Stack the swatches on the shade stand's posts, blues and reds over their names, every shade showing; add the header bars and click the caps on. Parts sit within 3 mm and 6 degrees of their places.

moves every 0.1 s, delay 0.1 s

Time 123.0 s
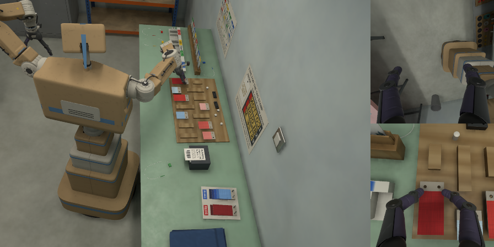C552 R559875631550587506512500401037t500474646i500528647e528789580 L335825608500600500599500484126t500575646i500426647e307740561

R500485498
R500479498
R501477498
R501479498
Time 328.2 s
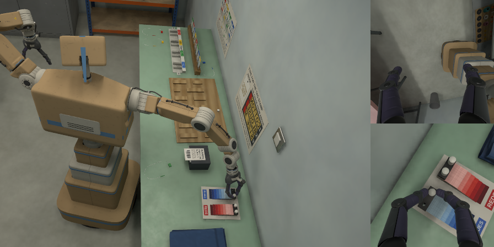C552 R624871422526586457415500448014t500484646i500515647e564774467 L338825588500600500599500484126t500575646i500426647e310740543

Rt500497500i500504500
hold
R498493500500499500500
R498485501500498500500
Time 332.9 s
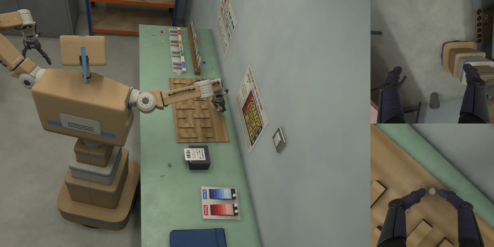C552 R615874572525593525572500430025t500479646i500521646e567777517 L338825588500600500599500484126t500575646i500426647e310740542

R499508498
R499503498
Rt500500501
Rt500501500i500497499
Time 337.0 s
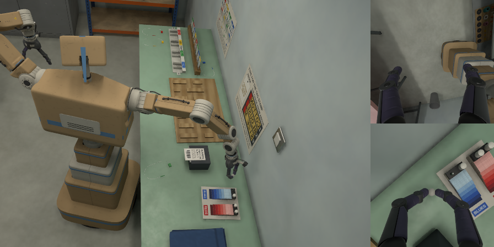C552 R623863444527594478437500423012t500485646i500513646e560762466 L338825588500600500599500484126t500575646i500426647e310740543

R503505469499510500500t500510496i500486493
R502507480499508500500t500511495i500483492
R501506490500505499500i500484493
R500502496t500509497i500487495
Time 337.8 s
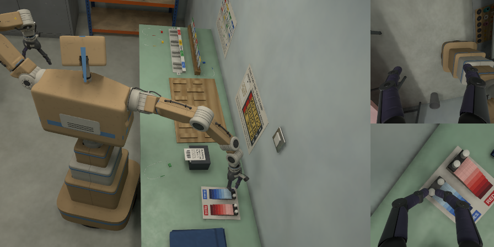C552 R624867429523593473424500435011t500485646i500513646e562770464 L338825588500600500599500484126t500575646i500426647e310740543

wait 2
R498498499
R497498499
R497499499
R498500499
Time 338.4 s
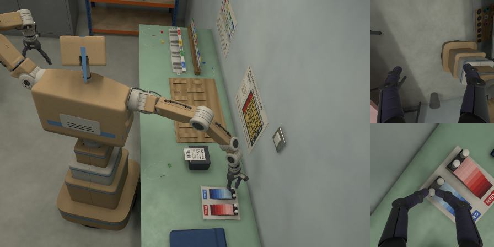C552 R624867429523593473424500435011t500485646i500513646e562769464 L338825588500600500599500484126t500575646i500426647e310740543

R499501499
R499503500
R499504500
R499503499
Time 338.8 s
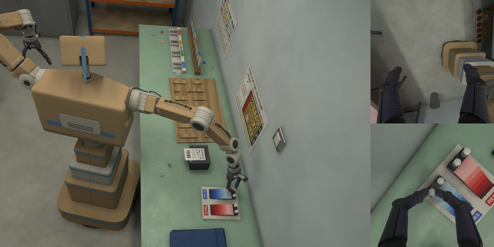C552 R624869430523593473424500435011t500485646i500513646e562770464 L338825588500600500599500484126t500575646i500426647e310740543

hold
hold
hold
R499499499t500508497i500489496
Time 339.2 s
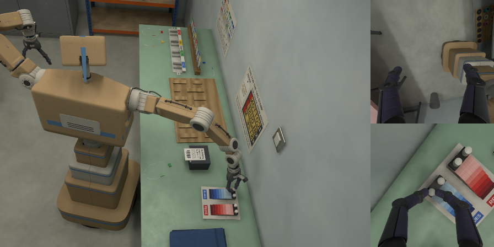C552 R624870429523593473424500435011t500485646i500513646e562771464 L338825588500600500599500484126t500575646i500426647e310740543

R499500499t500512495i500484493
R499501499i500483492
R499501499t500513495
R499501499
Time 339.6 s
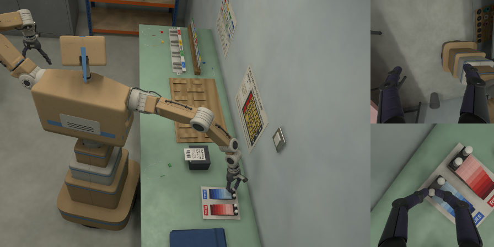C552 R624870429523593473424500435010t500485646i500512645e562772464 L338825588500600500599500484126t500575646i500426647e310740543

Rt500515493i500480490
R499501500t500518492i500476488
R499502500t500521490i500473485
R499503499t500523489i500469483
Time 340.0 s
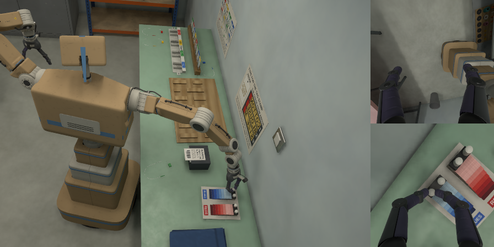C552 R624870429524593473424500435010t500486645i500512645e562772464 L338825588500600500599500484126t500575646i500426647e310740543

R499504499t500525487i500466480
R499505500t500526486i500465479
R499506500
hold
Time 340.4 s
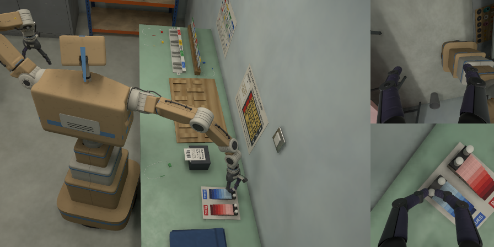C552 R624871429524593472424500435009t500486645i500511645e563773464 L338825588500600500599500484126t500575646i500426647e310740543

hold
R499499499
R499495499
R499495499
Rt500524488i500468481
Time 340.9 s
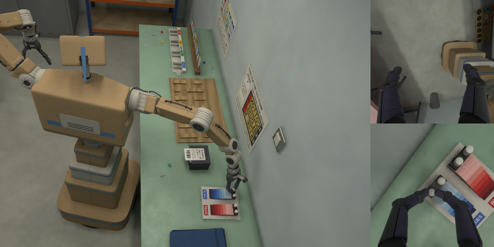C552 R624871430523593473424500435009t500486645i500512645e562772464 L338825588500600500599500484126t500575646i500426647e310740543

Rt500525487i500466479
Rt500526486i500465478
R499498499
hold
hold
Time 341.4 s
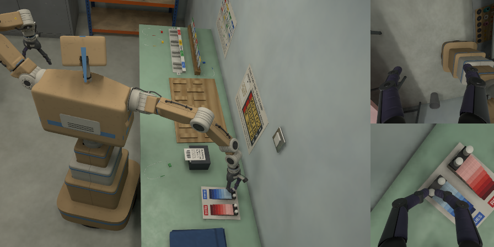C552 R624871430523593473424500435009t500486645i500512645e562772464 L338825588500600500599500484126t500575646i500426647e310740543

hold
R499498499
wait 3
Rt500525487i500466479
Rt500512495i500482492
Rt500499500i500500501
Rt500498500i500502500
Rt500496500i500504500
Ri500504499
R499499500
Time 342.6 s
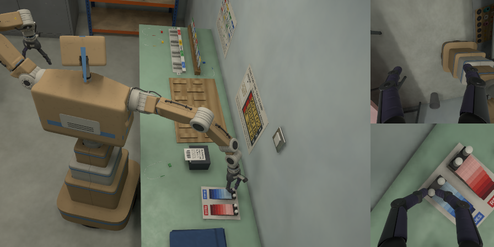C552 R624870429523593473424500435015t500483646i500514646e563772464 L338825588500600500599500484126t500575646i500426647e310740543

Rt500499500i500503500
Rt500499500i500503501
R499494500t500498500i500503501
R499486499
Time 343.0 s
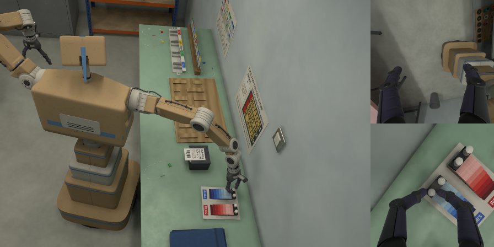C552 R624870430523593473424500435021t500481646i500518646e563772464 L338825588500600500599500484126t500575646i500426647e310740543

R498482499500497500500i500502501
R497482499500493500500
R498481498500490500500
R498478498500487500500
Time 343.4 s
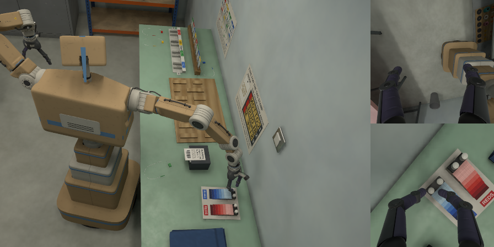C552 R623863429525593474428500430025t500479646i500520647e561767464 L338825588500600500599500484126t500575646i500426647e310740543

R496476496501484500500
R494474494501483500500
R491475492500483500500
R489477489500482500500
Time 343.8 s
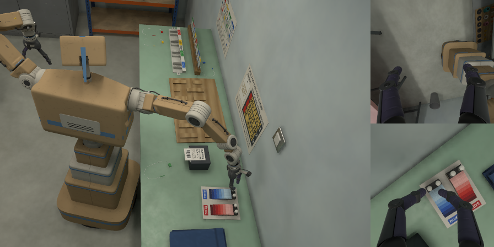C552 R622853428531593481447500415025t500479646i500520647e556758461 L338825588500600500599500484126t500575646i500426647e310740543

R487482486501482500500
R484487483501482501500
R482491481500482500500
R482495481500483500500
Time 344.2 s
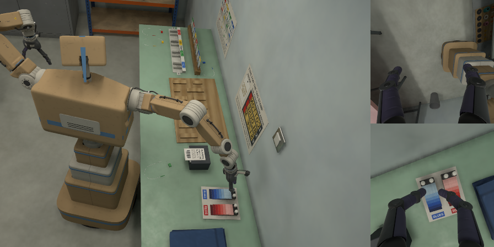C552 R616847422534593490472500404025t500479646i500520647e549752456 L338825588500600500599500484126t500575646i500426647e310740543

R482497481500483500500
R483498483501484500500
R486498486501488500500
R490498490500491500500
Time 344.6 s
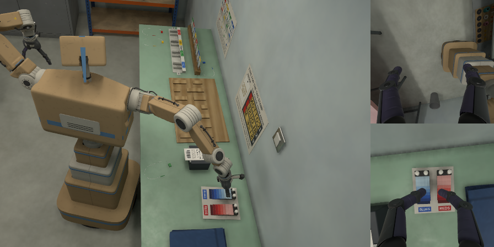C552 R608846415536593499496500400025t500479646i500520647e543752450 L338825588500600500599500484126t500575646i500426647e310740543

R494498495500495500500
hold
hold
R500499500
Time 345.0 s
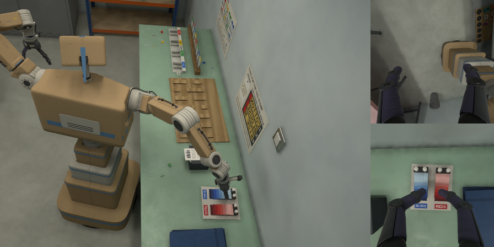C552 R606846414536593501502500400025t500479646i500520647e541753447 L338825588500600500599500484126t500575646i500426647e310740543

hold
hold
R500499500
hold
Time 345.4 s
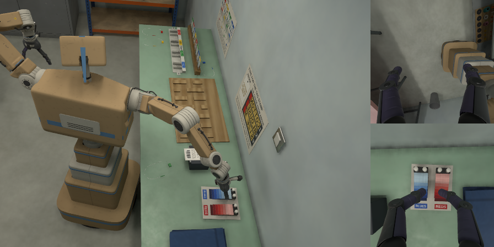C552 R606846414536593501502500400025t500479646i500520647e541753447 L338825588500600500599500484126t500575646i500426647e310740543

hold
hold
hold
hold
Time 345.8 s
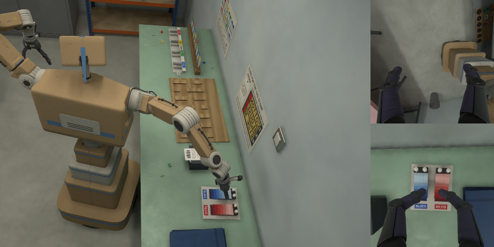C552 R607846414536593501502500400025t500479646i500520647e541753447 L338825588500600500599500484126t500575646i500426647e310740543

done
